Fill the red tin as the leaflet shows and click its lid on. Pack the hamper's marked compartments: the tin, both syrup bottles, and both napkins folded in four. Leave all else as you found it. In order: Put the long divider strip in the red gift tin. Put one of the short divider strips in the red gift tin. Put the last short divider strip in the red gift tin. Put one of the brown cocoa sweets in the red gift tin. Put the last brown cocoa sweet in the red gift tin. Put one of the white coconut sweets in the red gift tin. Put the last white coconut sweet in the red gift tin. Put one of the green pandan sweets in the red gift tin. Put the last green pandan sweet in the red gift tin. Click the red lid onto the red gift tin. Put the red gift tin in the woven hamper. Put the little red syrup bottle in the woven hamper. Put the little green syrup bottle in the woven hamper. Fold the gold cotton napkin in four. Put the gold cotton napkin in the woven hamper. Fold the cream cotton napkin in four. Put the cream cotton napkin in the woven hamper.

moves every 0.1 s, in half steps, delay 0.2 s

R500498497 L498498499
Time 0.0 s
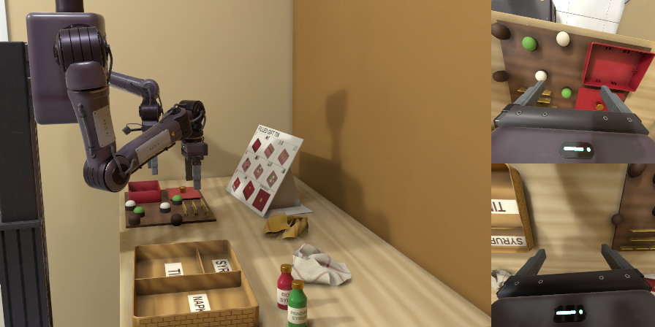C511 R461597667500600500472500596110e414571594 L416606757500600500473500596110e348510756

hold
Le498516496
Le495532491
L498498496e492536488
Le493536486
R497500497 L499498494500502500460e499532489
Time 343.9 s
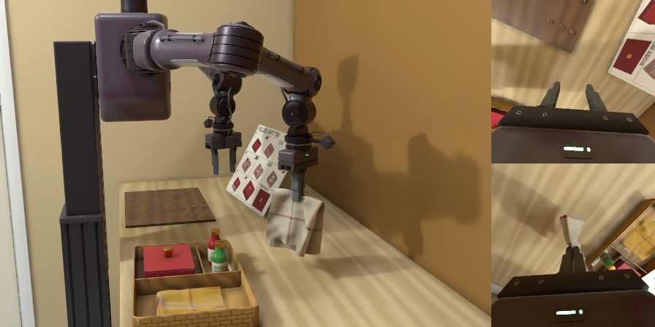C511 R531590589500600500433500426003e493498532 L483597703501600500586500551050e454499764

R490498446500530500500
R487500449500530500500
R484500450500532500500
R478500448500530500500
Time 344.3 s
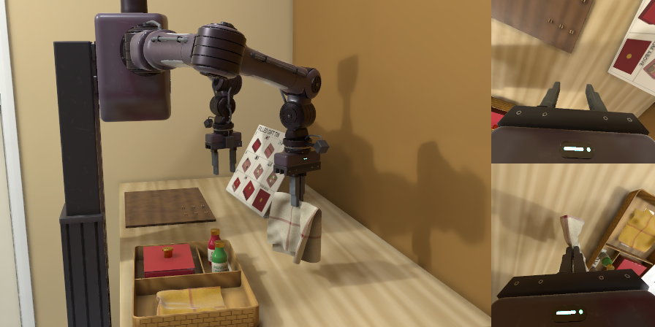C511 R530590579500600500419500441003e486498526 L483597703501600500586500551050e454499764

R472502446500528500500
R465504443500528500500
R457504440498526499500
R451504441498524499500
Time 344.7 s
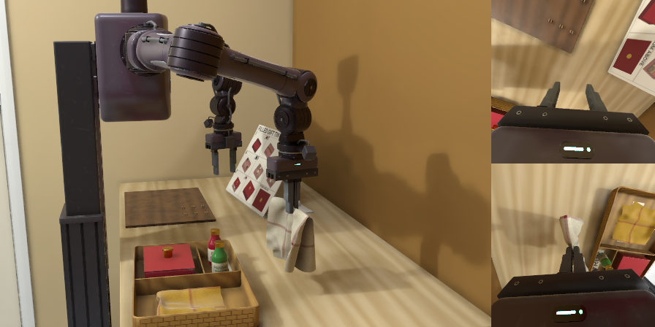C511 R524591565499600500407500463003e472499519 L483597703501600500586500551050e454499764

R452506446500522500500
R460504457500518500500
R469502471499514502500
R485500487e481504499
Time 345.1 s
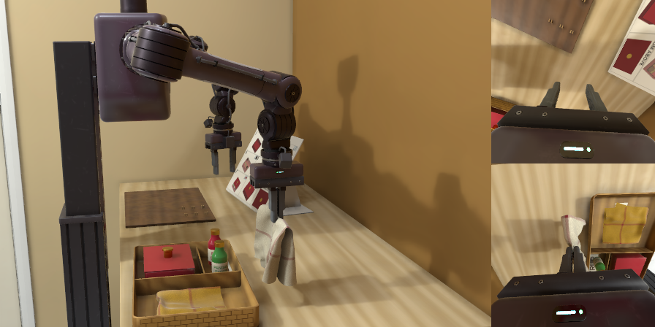C511 R515592554500600500403500478003e460499515 L483597703501600500586500551050e454499764

R495500497500502500500e496506499
Re500504500
hold
hold
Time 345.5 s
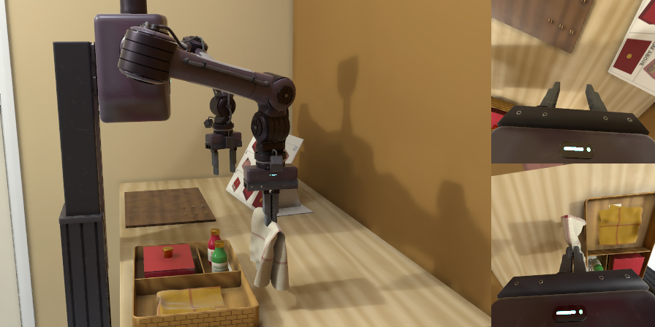C511 R513593551500600500402500482003e455500514 L483597703501600500586500551050e454499764

hold
hold
R498498503
R499496504
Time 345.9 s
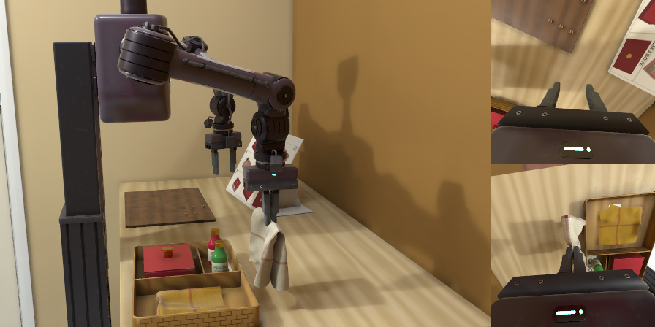C511 R513593551500600500402500482003e455500514 L483597703501600500586500551050e454499764

R498496503
hold
hold
hold
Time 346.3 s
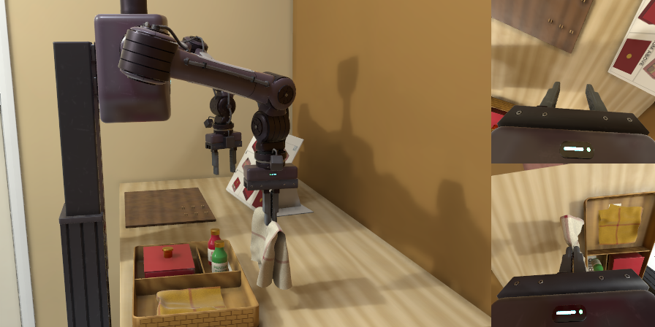C511 R513593552500600500402500482003e455500514 L483597703501600500586500551050e454499764

hold
hold
hold
hold
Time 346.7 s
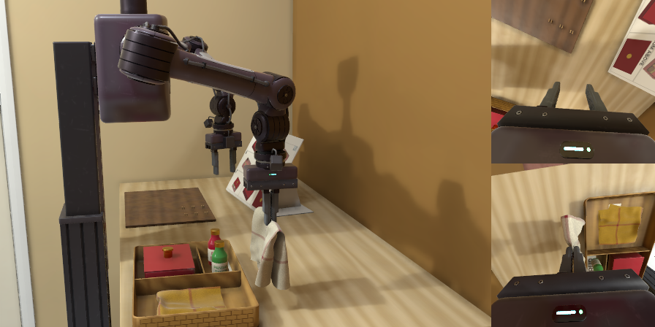C511 R513593552500600500402500482003e455500514 L483597703501600500586500551050e454499764

hold
hold
hold
hold
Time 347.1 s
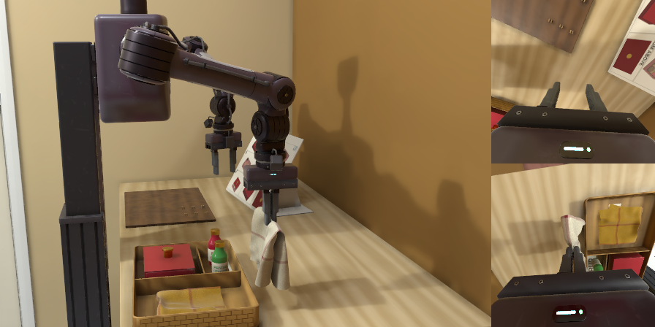C511 R513593552500600500402500482003e455500514 L483597703501600500586500551050e454499764

hold
hold
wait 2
R492506501
R483516500
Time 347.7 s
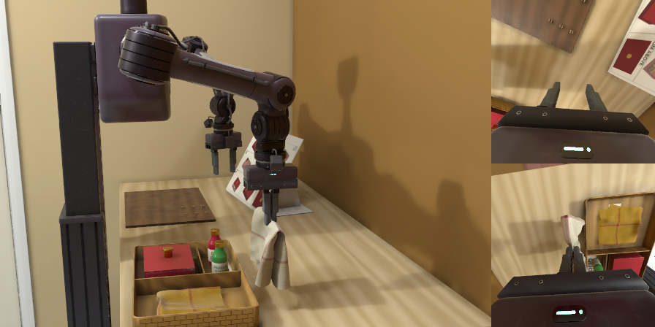C511 R513593552500600500402500482003e455500514 L483597703501600500586500551050e454499764

R472526497
R465530497
R462530498501500496500
R459526495502500494500
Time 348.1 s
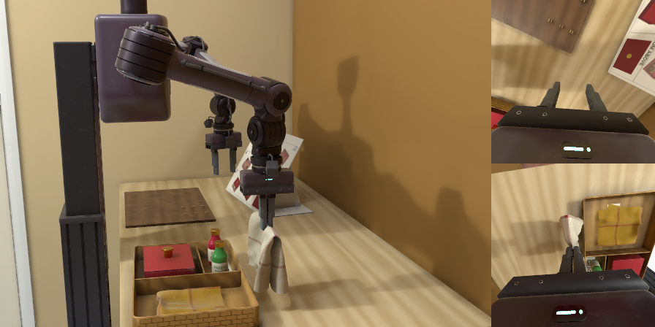C511 R510596551499600500402499482003e453500513 L483597703501600500586500551050e454499764

R457520494501502491500
R456518493503502490500
R456518493503500490500e437496502
R456520493501500488500e439496503
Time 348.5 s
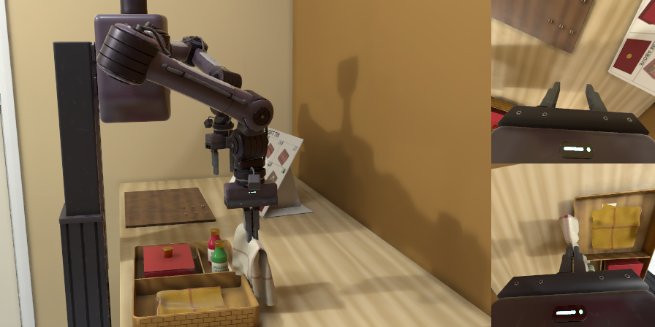C511 R500603550504600501402505483003e441498513 L483597703501600500586500551050e454499764

R457522494501500488500e441494507
R457522494503500490500
R459522495504500488500
R459524493502500487500
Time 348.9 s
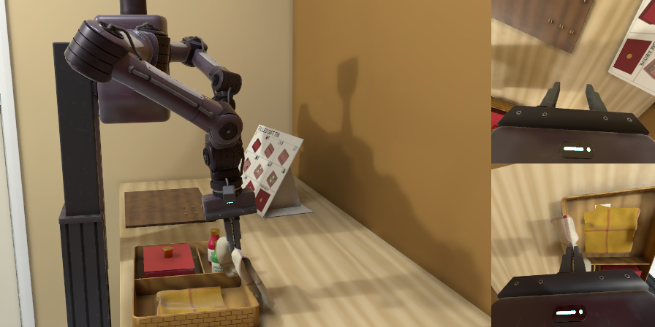C511 R491608549513599502402513483003e428497514 L483597703501600500586500551050e454499764

R460524494502500487500
R462524495502500487500e455492515
R462526495502500487500
R462526495502500487500
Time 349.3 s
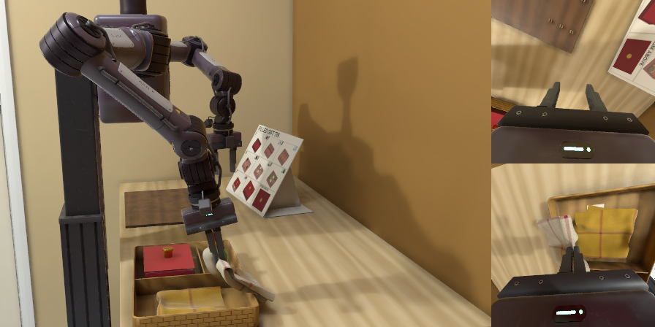C511 R484613547521598504404521483003e420494516 L483597703501600500586500551050e454499764

R460528494504500488500
R464526492502500487500e512486497
R471522489498500489500e589466472
R476520495501500491500e635472466
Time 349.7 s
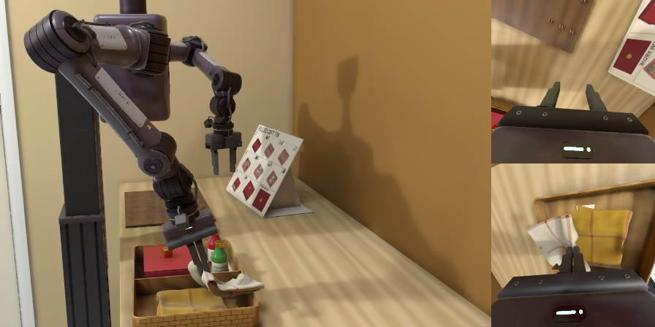C511 R476619546530595506406530483003e413493519 L483597703501600500586500551050e454499764

R480520500504500491500e622494477
R477520498503500490500e614520488
R468524497500500486500e614548495
R464528496502502484500e603574504
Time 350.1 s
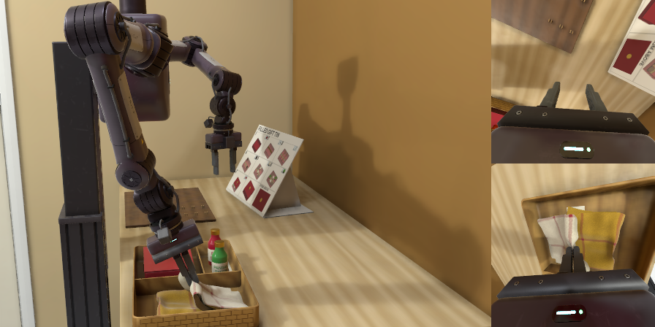C511 R470624544536593507409537483003e435489514 L483597703501600500586500551050e454499764

R466530496502502487500
R473526496501500488500
R480520498501500491500
R488510499500502493500
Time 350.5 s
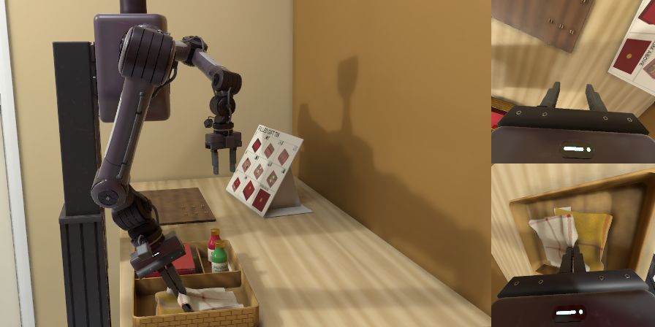C511 R463630543545589508412546484003e456502514 L483597703501600500586499551050e454499764

R494502501
hold
hold
hold
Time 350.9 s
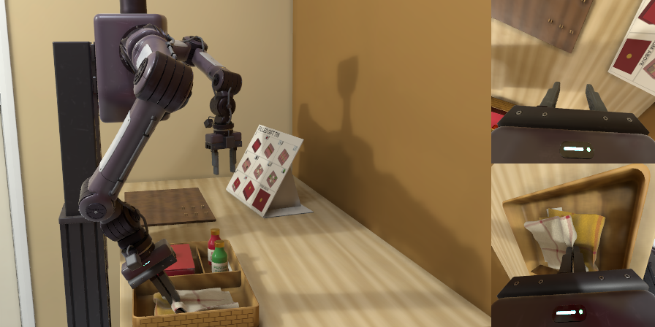C511 R460633543549587508415550485003e461512516 L483597703501600500586500551050e454499764

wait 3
R498500499
hold
R499498502
R499498502
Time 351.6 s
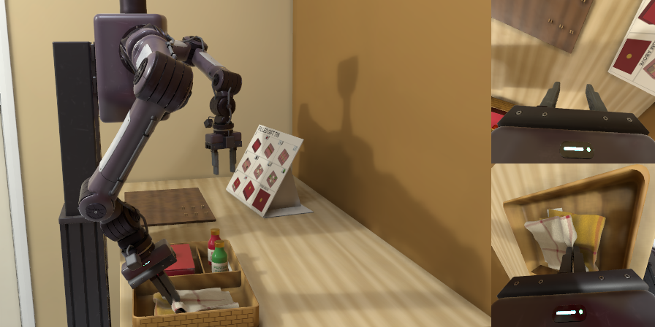C511 R460633543549587508415550485003e461512516 L483597703501600500586500551050e454499764

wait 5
R497498500500498503510
R497498500499498504513
R494498501499500509500
R492500501499500512518
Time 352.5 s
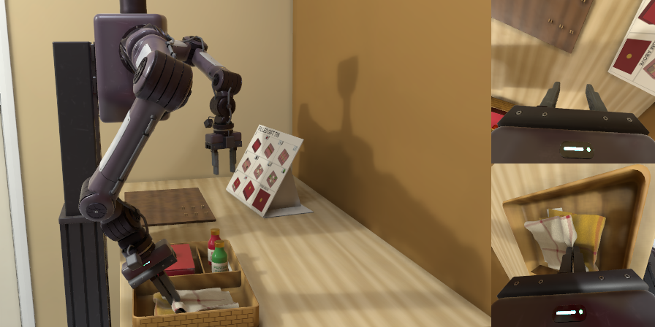C511 R460633543548587509414549485003e461511516 L483597703501600500586500551050e454499764

R490500500497500515500
R486498500496500517500
R482498497497500518500
R482500497497500518500e485470497 Le502500501
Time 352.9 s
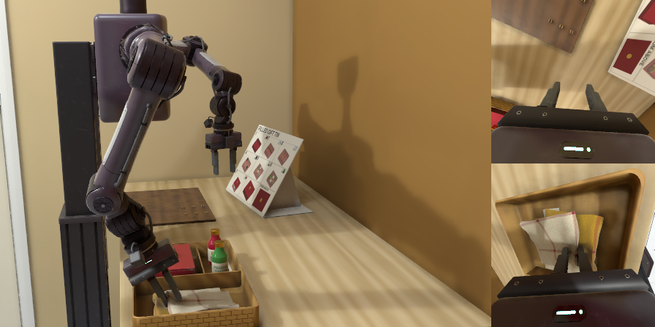C511 R459633543541591507410541484021e458505514 L483597703501600500586500551050e454499764

R480498498497500518500
R478498496497500518500
R480496498497500518500
R480492498497500515500e499480502 Le502500501
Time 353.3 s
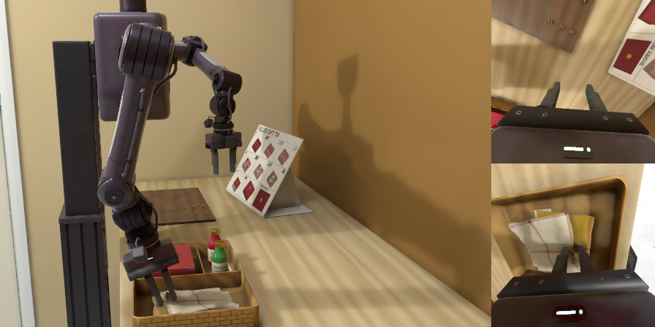C511 R455633542528596505406529483021e454498513 L483597703501600500586500551050e454499764

R482488497496500512500
R483484500498500513500
R494466501498500513500
R499452502498500513520
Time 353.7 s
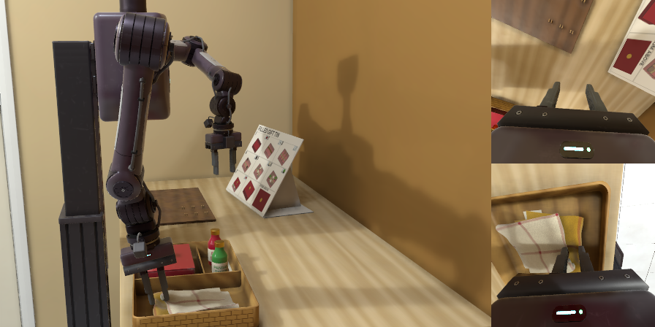C511 R451631541516599503403516482021e452491513 L483597703501600500586500551050e454499764

R508452503497502510500
R515458506499504509500
R527452510499506512500
R540440516498506513535
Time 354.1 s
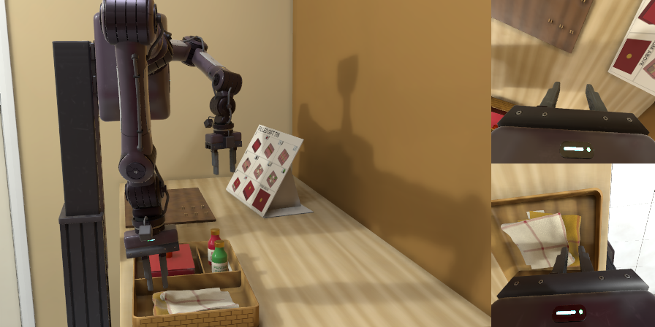C511 R452623541508600501402508483021e447482514 L483597703501600500586500551050e454499764

R549442525499512509500
R552448534500516503500
R554456541500518500500
R553460543500518500500
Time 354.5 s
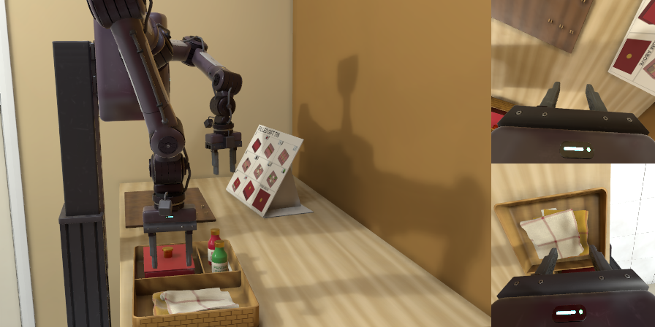C511 R462610546500600500400500490070e440473517 L483597703501600500586500551050e454499764

R543468536500514500500
R531478525500510500500
R515488513
hold
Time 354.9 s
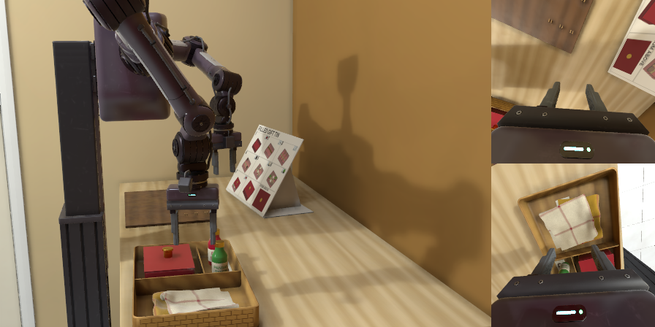C511 R472602554500600500400500502070e441475516 L483597703501600500586500551050e454499764

hold
hold
hold
hold
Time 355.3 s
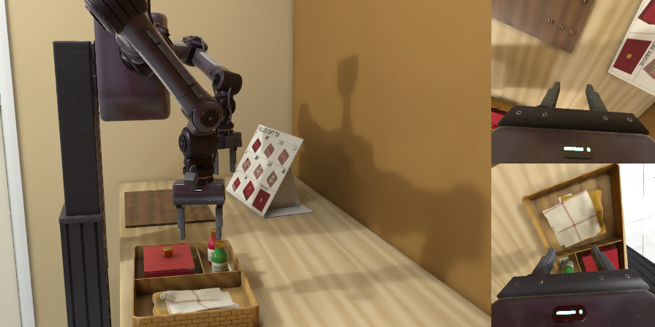C511 R474601555500600500400500503070e441476516 L483597703501600500586500551050e454499764

hold
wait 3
R513490509500498500510
R530478519500496500500
R547468531500492500500
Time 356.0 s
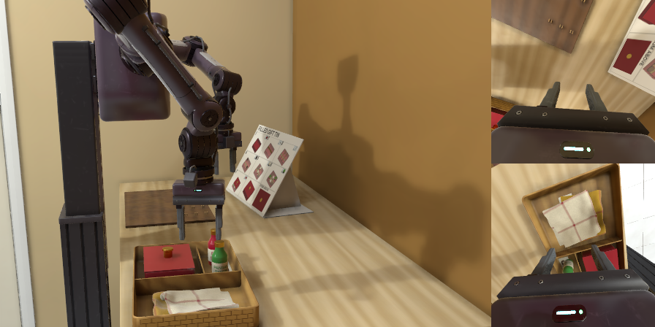C511 R474601555500600500400500503070e441476516 L483597703501600500586500551050e454499764

R561460539500490500520
R566458542500488500500
R565462547500488500500
R560466553498490499500
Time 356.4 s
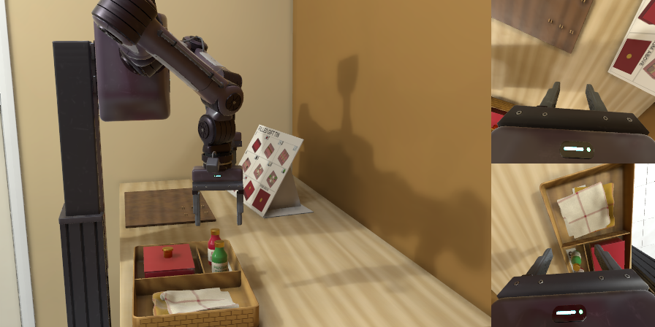C511 R488593563500600500400500495090e448484514 L483597703501600500586500551050e454499764

R555472557498494499500
R539480542500496500500
R521488525
R513492517500498500500
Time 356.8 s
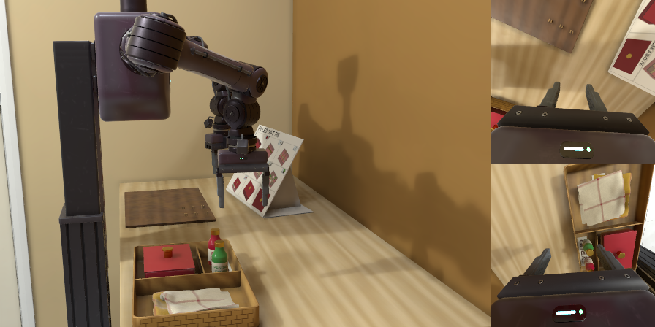C511 R499587573500600500400500490090e459494514 L483597703501600500586500551050e454499764

R510494514
R511494515500498500500
R513494517500496500500
R514494518
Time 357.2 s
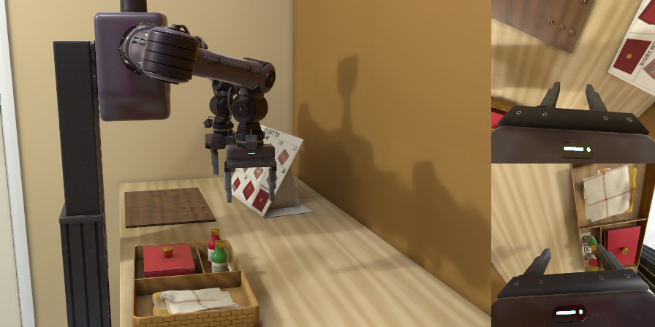C511 R502585576500600500401500489090e465500516 L483597703501600500586499551050e454499764

R513492519
R520488527500498500500e544498517
R533484536500496500500
R540482541498494499500
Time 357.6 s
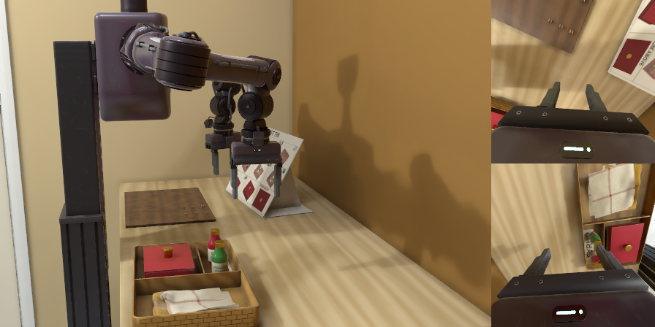C511 R507584581499600500401499487090e472503519 L483597703501600500586500551050e454499764

R538482540500494497500e560476530
R528484533e546480525
R516488519500498500500e527488517
hold
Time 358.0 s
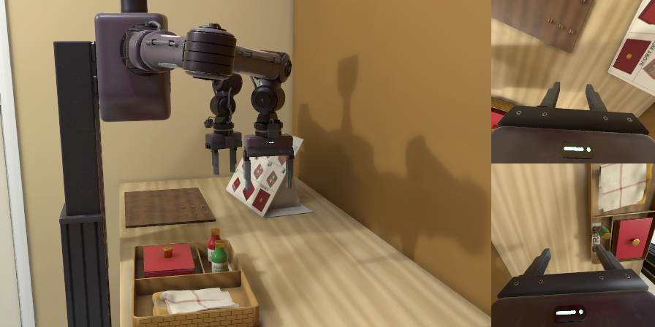C511 R514581588500600500401500483090e482499524 L483597703501600500586500551050e454499764

hold
hold
hold
hold
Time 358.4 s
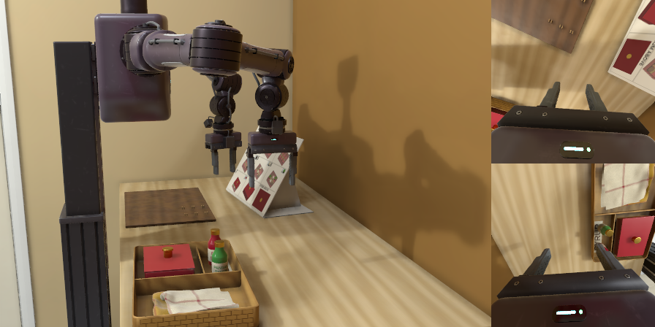C511 R516580590500600500402500482090e485498526 L483597703501600500586499551050e454500764

hold
hold
hold
hold
hold
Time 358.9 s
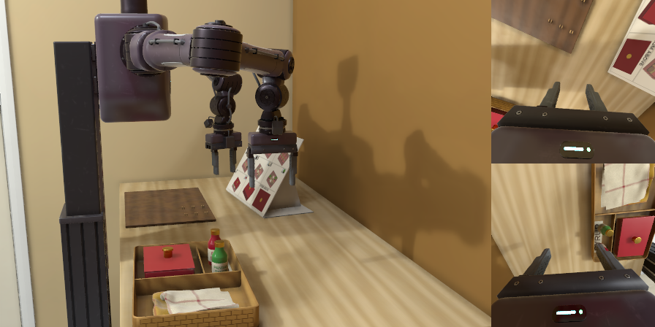C511 R516580590500600500402500482090e485498526 L483597703501600500586500551050e454500764

hold
hold
hold
hold
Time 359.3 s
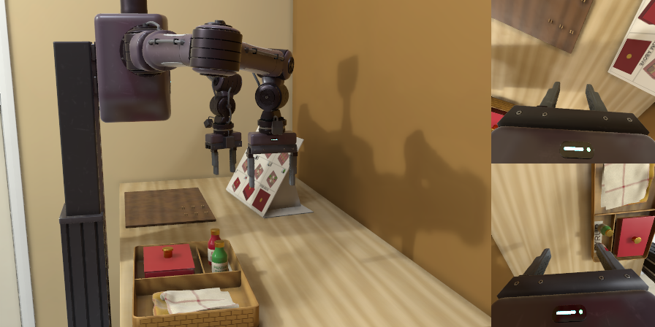C511 R516580590500600500402500482090e485498526 L483597703501600500586500551050e454500764

done
